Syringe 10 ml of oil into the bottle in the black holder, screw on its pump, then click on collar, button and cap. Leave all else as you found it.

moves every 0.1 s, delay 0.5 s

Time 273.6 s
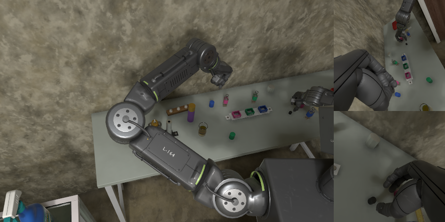C551 R653741452500600500519500598028t513519605i520559605m505560605r492534556l482533550e689667372 L545662409500600500415500447000t517463567i514460605m505463563r492466556l482467550e474631345

R498519499
R498523499
R498522498
R499517498
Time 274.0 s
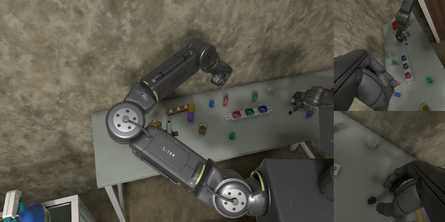C551 R653741452500600500519500598028t513519605i520559605m505560605r492534556l482533550e689667372 L545662409500600500415500447000t517463567i514460605m505463563r492466556l482467550e474631345

R500513498
hold
hold
R500500499
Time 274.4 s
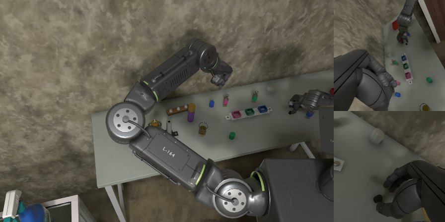C551 R652747452500600500519500598028t513519605i520559605m505560605r492534556l482533550e687670373 L545662409500600500415500447000t517463567i514460605m505463563r492466556l482467550e474631345

hold
hold
hold
hold
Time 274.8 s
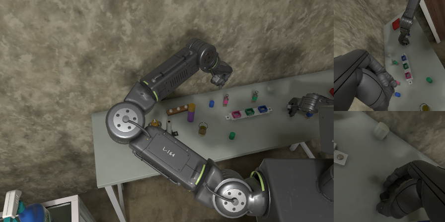C551 R652752452500600500519500598028t513519605i520559605m505560605r492534556l482533550e686673373 L545662409500600500415500447000t517463567i514460605m505463563r492466556l482467550e474631345

hold
hold
Rt500505500i500497500m500496500
Rt500506500i500495500m500495500
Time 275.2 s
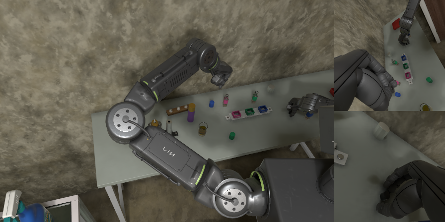C551 R652752452500600500519500598028t513519605i520559605m505560605r492534556l482533550e686673373 L545662409500600500415500447000t517463567i514460605m505463563r492466556l482467550e474631345

Rt500506500i500495500m500495500
Rt500505500i500495500m500495500
Rt500505500i500495500m500495500
Rt500505500i500495500m500495500
